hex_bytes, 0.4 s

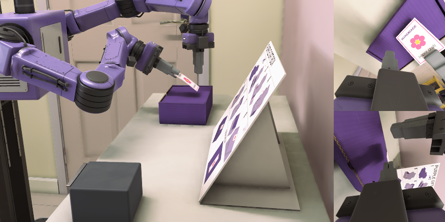R 19 274 1292, 85 50 -17, 49 -87 -10, 0. L 98 276 1343, 0 100 0, -94 0 -33, 0. Base. Camera 1198, -1 30 95, 100 3 0

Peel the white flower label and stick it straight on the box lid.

7F66618F2800800800FFF8A586A850800800800FF7800800800
